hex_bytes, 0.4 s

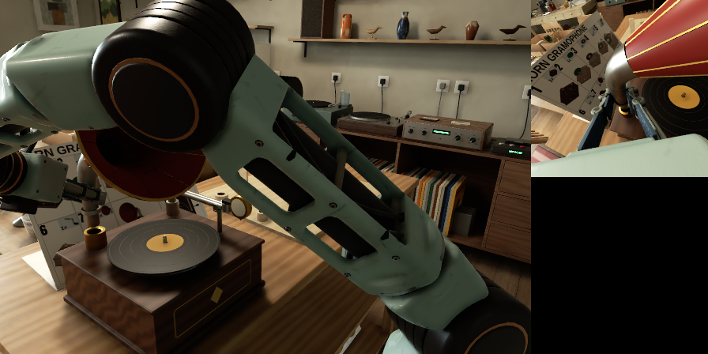R -321 272 649, 18 53 83, 98 -1 -20, 25. Base. Camera 1291, 1 33 94, 100 -2 0

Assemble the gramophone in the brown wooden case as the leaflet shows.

79D7F58447F57F27F1FF8800800800
